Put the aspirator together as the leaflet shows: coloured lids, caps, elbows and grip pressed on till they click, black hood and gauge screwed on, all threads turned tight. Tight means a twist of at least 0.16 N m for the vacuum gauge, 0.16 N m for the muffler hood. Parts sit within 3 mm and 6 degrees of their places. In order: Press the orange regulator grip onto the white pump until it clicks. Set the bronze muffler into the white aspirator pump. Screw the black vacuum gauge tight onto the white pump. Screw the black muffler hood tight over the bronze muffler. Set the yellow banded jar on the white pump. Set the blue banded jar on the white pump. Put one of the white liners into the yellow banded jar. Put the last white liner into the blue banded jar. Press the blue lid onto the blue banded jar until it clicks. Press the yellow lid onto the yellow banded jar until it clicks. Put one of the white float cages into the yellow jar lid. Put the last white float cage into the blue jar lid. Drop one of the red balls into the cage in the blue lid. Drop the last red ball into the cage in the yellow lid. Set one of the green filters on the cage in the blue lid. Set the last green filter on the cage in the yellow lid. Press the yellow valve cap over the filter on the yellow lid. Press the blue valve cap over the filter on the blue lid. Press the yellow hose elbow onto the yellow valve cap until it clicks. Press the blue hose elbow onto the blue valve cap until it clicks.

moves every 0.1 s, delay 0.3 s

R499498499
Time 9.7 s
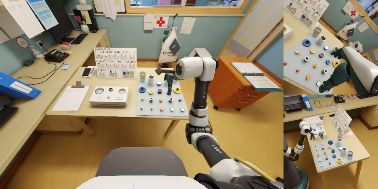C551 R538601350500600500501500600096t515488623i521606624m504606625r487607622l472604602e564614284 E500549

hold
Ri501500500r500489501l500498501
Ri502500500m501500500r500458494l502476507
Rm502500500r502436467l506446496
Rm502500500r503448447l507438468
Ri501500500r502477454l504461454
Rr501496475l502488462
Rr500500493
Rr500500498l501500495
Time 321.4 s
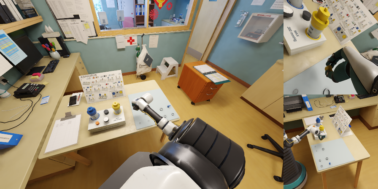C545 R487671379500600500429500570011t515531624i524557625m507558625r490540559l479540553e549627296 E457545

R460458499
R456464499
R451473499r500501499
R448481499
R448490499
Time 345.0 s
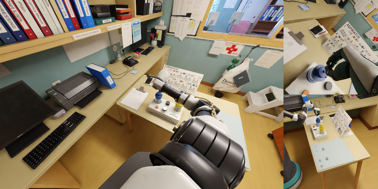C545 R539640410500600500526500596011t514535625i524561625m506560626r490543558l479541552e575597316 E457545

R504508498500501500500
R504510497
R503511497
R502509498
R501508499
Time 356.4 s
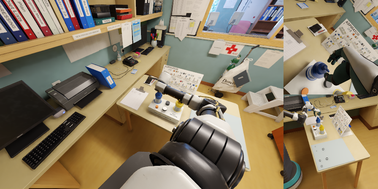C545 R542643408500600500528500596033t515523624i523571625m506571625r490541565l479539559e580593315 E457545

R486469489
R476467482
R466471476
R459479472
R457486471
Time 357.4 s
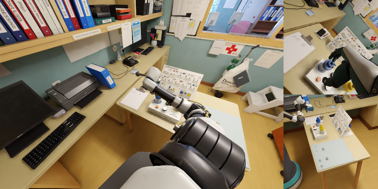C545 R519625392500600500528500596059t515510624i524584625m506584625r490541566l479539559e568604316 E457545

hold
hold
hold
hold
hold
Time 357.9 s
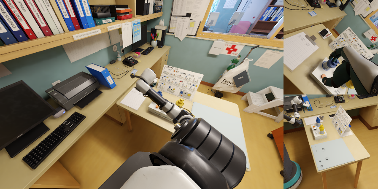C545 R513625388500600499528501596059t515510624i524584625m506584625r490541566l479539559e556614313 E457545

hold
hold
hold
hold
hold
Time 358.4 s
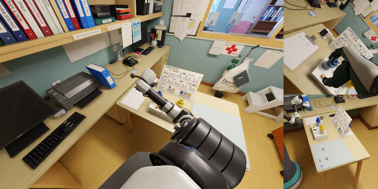C545 R513625388500600499528501596059t515510624i524584625m506584625r490541566l479539559e556614313 E457545

hold
hold
hold
hold
hold
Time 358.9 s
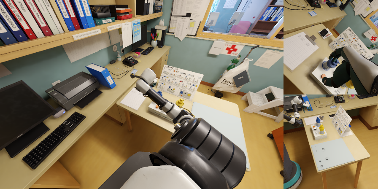C545 R513625388500600499528501596059t515510624i524584625m506584625r490541566l479539559e556614313 E457545

done
